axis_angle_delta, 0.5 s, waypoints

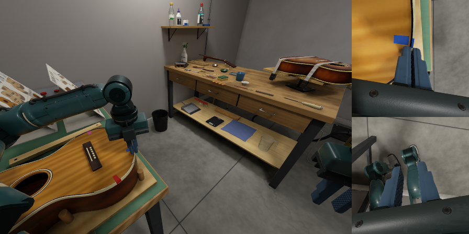R 330 -220 166, 1 0 -100, -18 -98 0, 22. L 369 257 114, 0 0 -100, 62 -78 0, 2. Base. Camera 113 27 452, 79 26 -56, 31 -95 0

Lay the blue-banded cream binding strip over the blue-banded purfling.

right position: 0.0 0.0 0.0
left position: -0.2 0.2 0.5; gripper: 2.2
base: 0.0 0.0 0.0
